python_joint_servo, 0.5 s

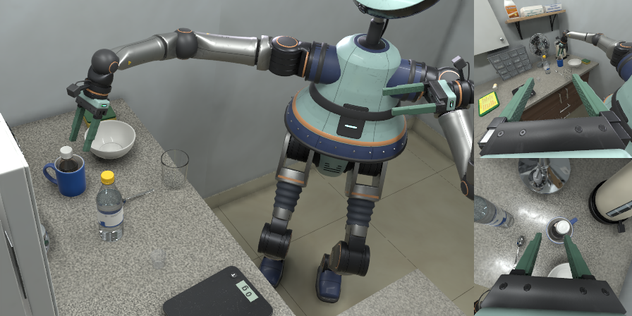R joints 90 84 -78 60 -98 75 4, 432 -707 169, 38 -21 -90, -49 -87 0, 46. L joints 56 24 -1 136 -85 87 8, 314 55 409, 23 -95 -22, -97 -22 -7, 80. Torso joints 274. Camera 1458 -169 1135, -75 -9 -66, -20 97 10
right.servo_j([1.569, 1.468, -1.354, 1.040, -1.709, 1.309, 0.074])
right.gripper.move(0.046)
left.servo_j([0.973, 0.420, -0.017, 2.372, -1.481, 1.521, 0.141])
left.gripper.move(0.080)
torso.move(0.274)

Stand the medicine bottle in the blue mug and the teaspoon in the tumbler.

right.servo_j([1.429, 1.601, -1.423, 1.544, -1.764, 1.264, 0.584])
right.gripper.move(0.028)
left.servo_j([0.973, 0.420, -0.017, 2.373, -1.480, 1.521, 0.142])
